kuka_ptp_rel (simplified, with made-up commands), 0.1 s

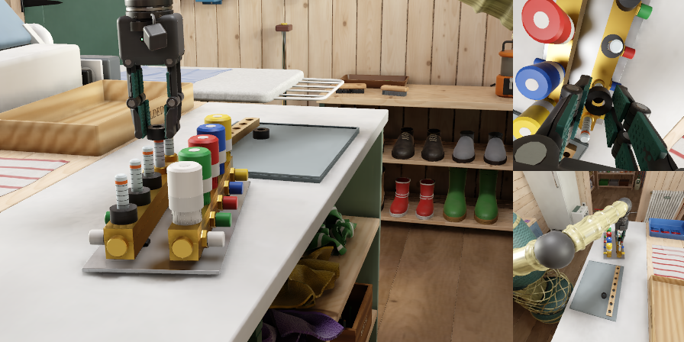R joints 117 7 71 79 -60 -81 -29, 768 171 126, -1 1 -100, 100 7 -1, 29. Torso joints 502. Camera 471 1144 350, 15 -95 -28, -99 -15 -2

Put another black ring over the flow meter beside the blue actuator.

PTP_REL {A1 -0.34, A2 -0.07, A3 -0.39, A4 0.16, A5 -0.20, A6 0.57, A7 0.05}
GRIP(0.8)
